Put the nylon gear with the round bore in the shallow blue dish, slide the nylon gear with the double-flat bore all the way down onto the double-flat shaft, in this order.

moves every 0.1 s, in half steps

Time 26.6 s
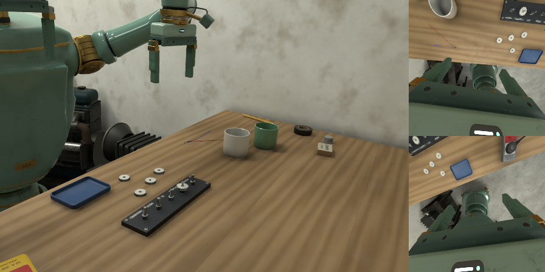C520 R421529401500600500437500423110e357493374 L485544460500600501437501422110e481508529

R498498501 L498498501500500500496
R494498496 L500502494
R490500489500502500500 L503510484500500500490
R477500472500506500500 L506524464
R463498454500510500500 L510538444500500500487
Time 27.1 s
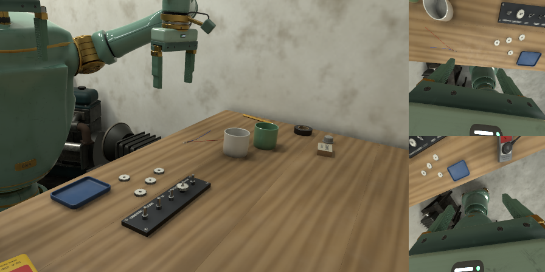C520 R417529397500600500435500424110e354493373 L487547454500600501437501422084e482509525

R449498440500514500500 L513548428
R442498431500516500500 L516552418497500499488
R442500431500514500500 L516556414497500499500
R444498433500514500500 L516556414497500499487
R452498443498512501500 L516556414
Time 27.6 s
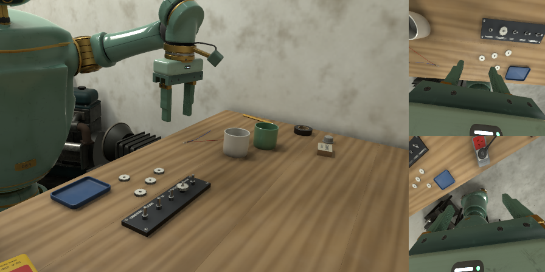C520 R404529381500600501426501433110e337497367 L491560435500600501437500422058e482517505

R461498454498510501500 L519556415497500499486
R472498468500508500500 L518558417
R480500479 L516560420
R490500489498502501500 L512556432
L510550450
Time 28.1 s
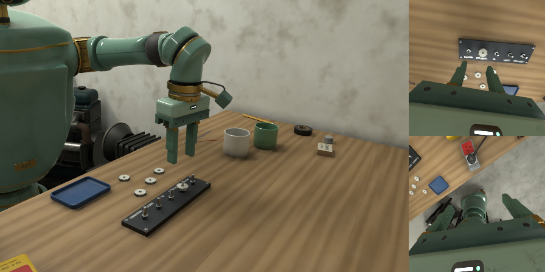C520 R397529373500600500422500437110e330498366 L495577413500600501437500422044e475528483

L506538468
R499498503 L504524482
L501512491
L501504496
hold
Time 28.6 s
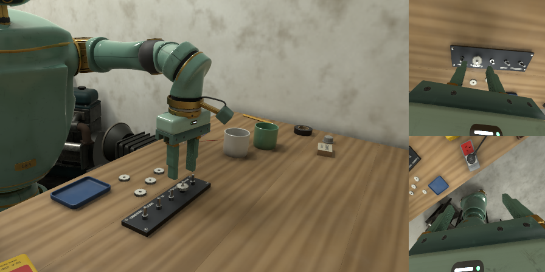C520 R397529373500600500422500437110e330498366 L496582409500600500437500422044e472532477

L501500502500500500500
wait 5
R499498503 L498498501
L498496501
hold
R498498501
hold
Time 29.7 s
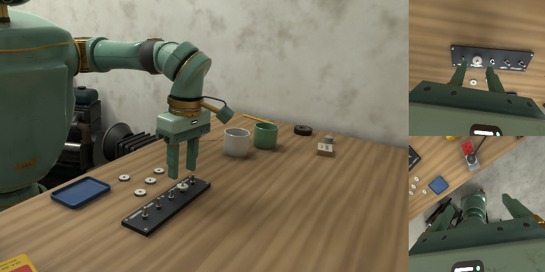C520 R397529373500600500422500437110e330498366 L496582409500600500437500422044e472532477

L499500503500500500496
L500504500
L500514500
L499522498
L499530498500502500500
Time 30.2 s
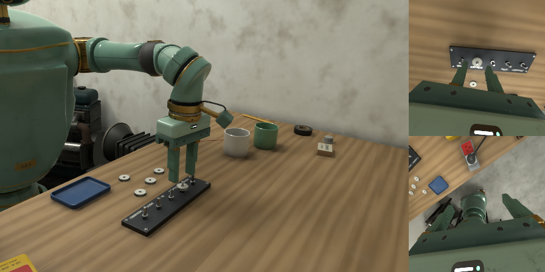C520 R397528373500600500422500437110e330498366 L496585409500600500437500422040e472534477

L499526498
L500520500500500500497
L501510502500500500497
L501504502
L498500501
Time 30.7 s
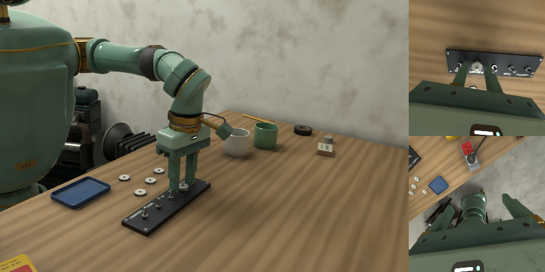C520 R397528373500600500422500437110e330498366 L496589409500600500436500423037e472537477

L498500501
hold
L501498502500500500463
hold
hold
hold
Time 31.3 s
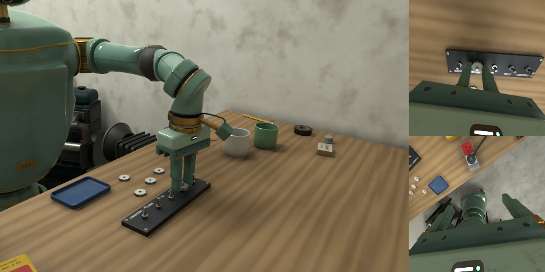C520 R397528373500600500422500437110e330498366 L496590409500600500436500423025e472537477

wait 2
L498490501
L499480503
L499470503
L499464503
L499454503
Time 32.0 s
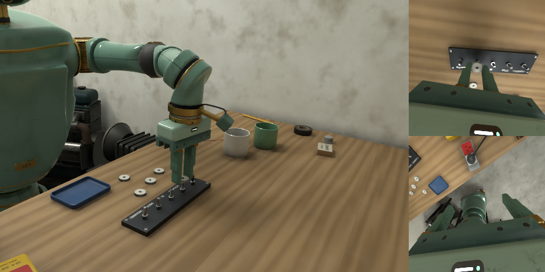C520 R397528373500600500422500437110e330498366 L496584409500600500436500423025e472534477

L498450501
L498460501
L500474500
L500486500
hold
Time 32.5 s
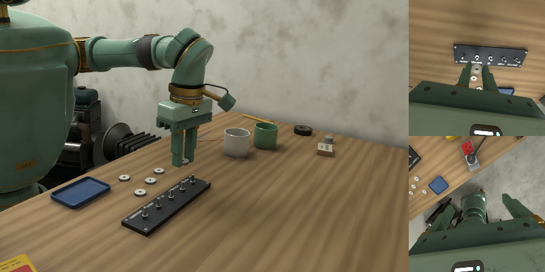C520 R397528373500600500422500437110e330498366 L496576409500600500436500423025e470530475

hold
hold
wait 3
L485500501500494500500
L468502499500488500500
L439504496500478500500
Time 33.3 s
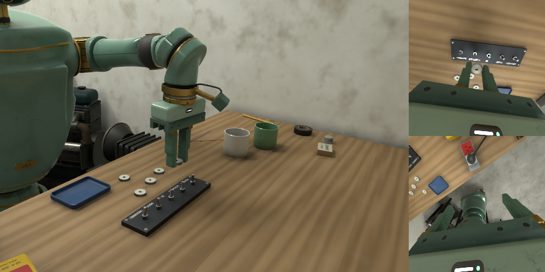C520 R397528373500600500422500437110e330498366 L492576408500600500441500419025e471529477

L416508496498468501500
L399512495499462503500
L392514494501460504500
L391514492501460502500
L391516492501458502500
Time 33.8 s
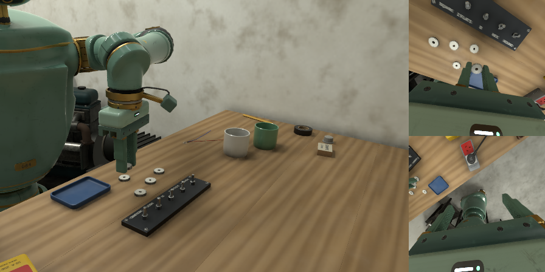C520 R397529373500600500422500437110e330498366 L465580406501600500473500404025e472525479

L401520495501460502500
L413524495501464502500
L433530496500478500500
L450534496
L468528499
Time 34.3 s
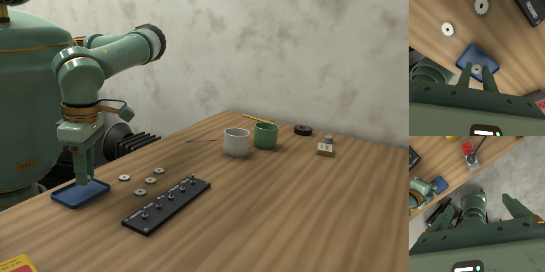C520 R397528373500600500422500437110e330498366 L446588405500600500494500400025e467524474

L483518500
L492510501
hold
hold
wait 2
L500506500
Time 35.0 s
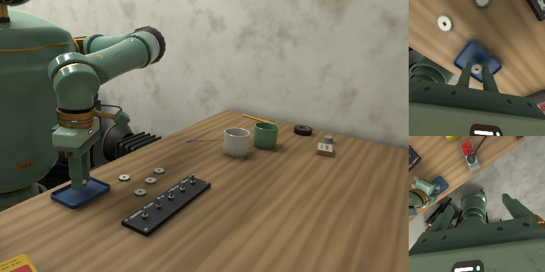C520 R397528373500600500422500437110e330498366 L445590405500600500494500400025e467525473

L500514500
L500516500
L500512500
hold
L498502501500500500510
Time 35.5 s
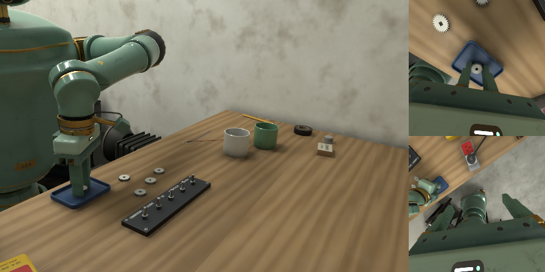C520 R397528373500600500422500437110e330498366 L445593405500600500494500400025e467527473

L499500503500500500508
hold
hold
hold
hold
L500484500
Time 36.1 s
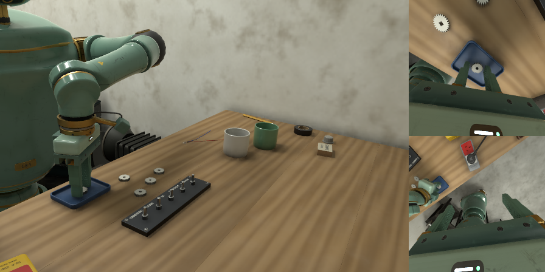C520 R397528373500600500422500437110e330498366 L445593405500600500494500400033e467527473

L504470501500496500503
L529470505500480500500
L560476507500464500504
L586490510501448502500
L598500512501440502503
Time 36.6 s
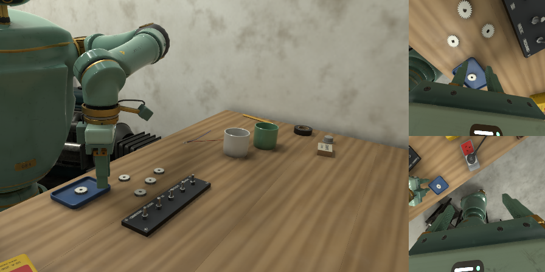C520 R397528373500600500422500437110e330498366 L456587406500600500518500402040e469523476

L591504512500444500500
L575504508500454500500
L551502505500468500500
L529502505499482498500
L514500504499492498500
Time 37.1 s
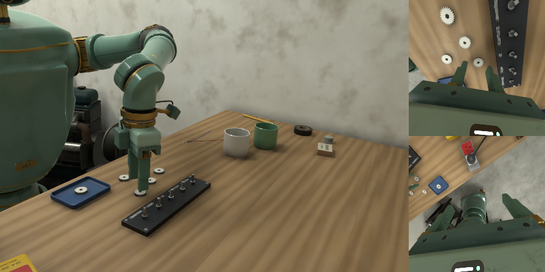C520 R397528373500600500422500437110e330498366 L474589408499600500552500415043e472524480

hold
hold
L500498500
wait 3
L500506500500498500495
L499514498500498500493
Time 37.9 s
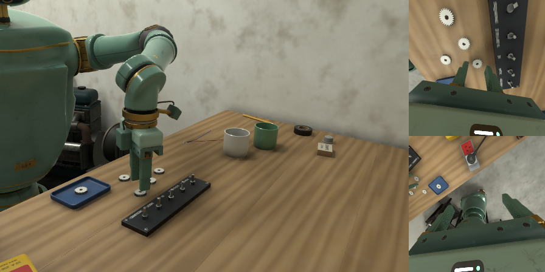C520 R397528373500600500422500437110e330498366 L475589408500600500553500415038e472525480

L499522498
L499522498
L500518500
L500510500
L498506501
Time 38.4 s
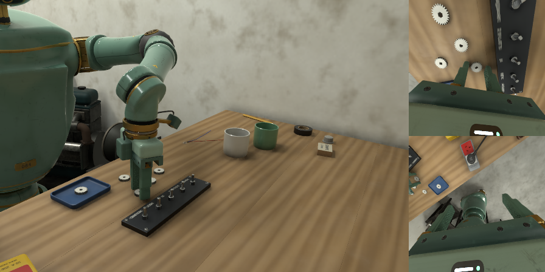C520 R397528373500600500422500437110e330498366 L475594407500600500554500416036e472528479

hold
hold
L501498502500498500464
hold
hold
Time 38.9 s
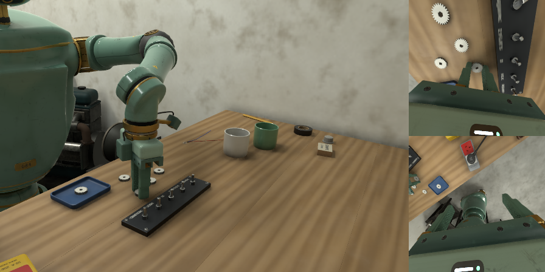C520 R397528373500600500422500437110e330498366 L475594407500600500554500416025e472528479

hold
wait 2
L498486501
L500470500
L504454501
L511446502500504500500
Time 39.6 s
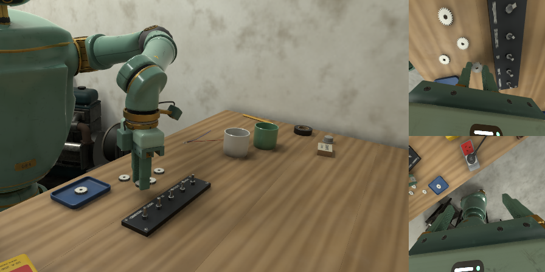C520 R397528373500600500422500437110e330498366 L475588407499600500554500416025e472525479

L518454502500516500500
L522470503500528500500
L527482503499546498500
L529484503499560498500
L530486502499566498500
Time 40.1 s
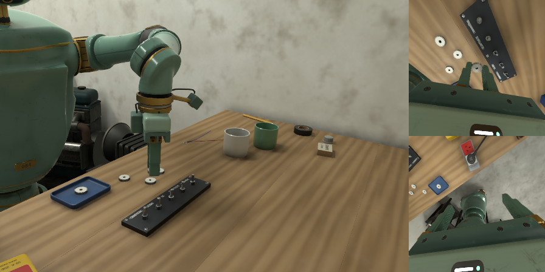C520 R397528373500600500422500437110e330498366 L482580408500600499519500402025e472525480

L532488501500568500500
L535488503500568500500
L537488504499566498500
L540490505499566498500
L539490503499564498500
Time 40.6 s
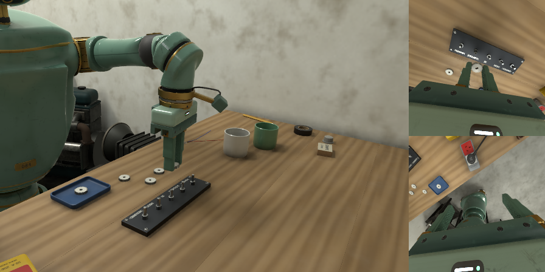C520 R397528373500600500422500437110e330498366 L492578409499600500458500409025e472529478

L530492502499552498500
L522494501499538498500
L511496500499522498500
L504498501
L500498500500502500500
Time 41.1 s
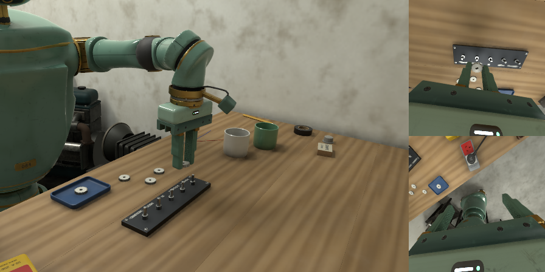C520 R397528373500600500422500437110e330498366 L496577409500600500437500422025e471531476

hold
hold
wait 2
L501492502504500505500
L501486502508500510500
L500486500510500509500
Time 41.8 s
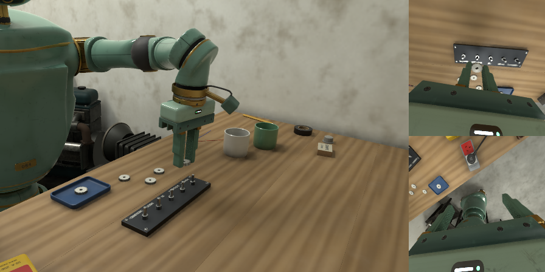C520 R397528373500600500422500437110e330498366 L497575409496600503437499422025e467530471

L498492501506502506500
L495496504
L498496505503500501500
L499498504
hold
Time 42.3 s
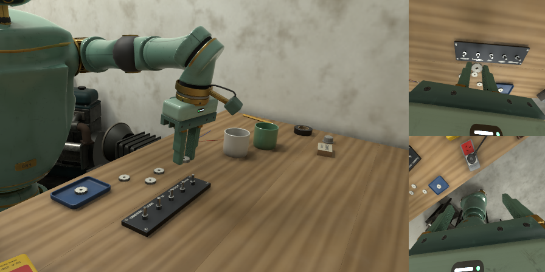C520 R397528373500600500422500437110e330498366 L496574409492600506437499423025e458530464

hold
hold
hold
hold
hold
hold
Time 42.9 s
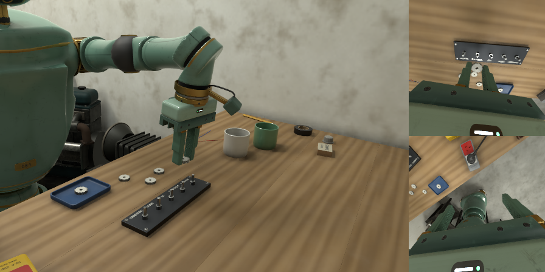C520 R397528373500600500422500437110e330498366 L496574409492600506437500423025e458530464

L502522499499500498500
L501544497497500497500
L502548499
L501534502
L498522501
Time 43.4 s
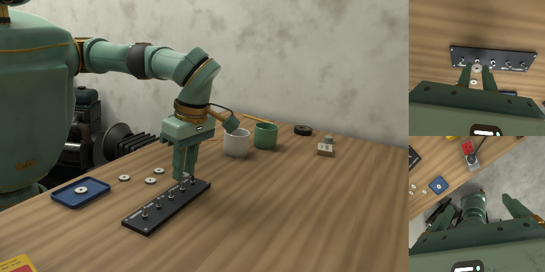C520 R397528373500600500422500437110e330498366 L496584409493600505437500423025e465535469

L500512500
L500506500
hold
hold
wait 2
L498500501503500501500
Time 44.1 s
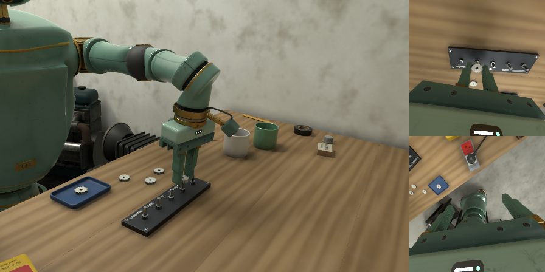C520 R397528373500600500422500437110e330498366 L496585408494600505437500423025e465536469

L498502501
L498504501
L501504502499494498500
L501504502500492500500
L501504502500504500500
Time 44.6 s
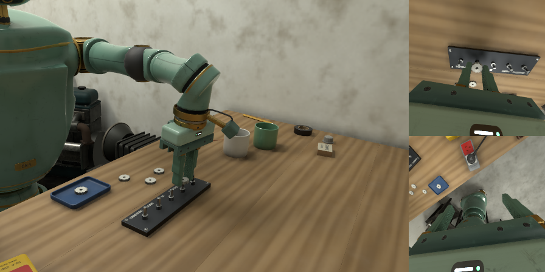C520 R397528373500600500422500437110e330498366 L496586409493600506439500421025e464536468

L500506500500514500500
L500504500500508500500
L500502500500496500500
hold
hold
